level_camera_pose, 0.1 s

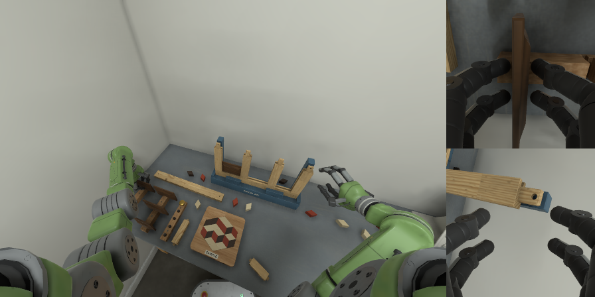R 402 509 341, -12 44 89, -14 -89 43, 58, tips 18 -37 146, 18 37 146, -18 37 147, -18 -37 146. L -460 766 473, 1 100 3, -34 3 -94, 19, tips 19 17 147, 18 -18 147, -18 -18 147, -18 19 147. Base. Head 0 45. Camera 828, 0 71 71, 100 0 0
R600627335488544589486411543058t500500500i500500500m500500500r500500500 L385692368501600503466503406019t500500500i500500500m500500500r500500500 B500500500 E500500

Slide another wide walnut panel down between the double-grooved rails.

Rr500499500 L385692368501600502466503406009t500494500i500506500m500506500r500494500
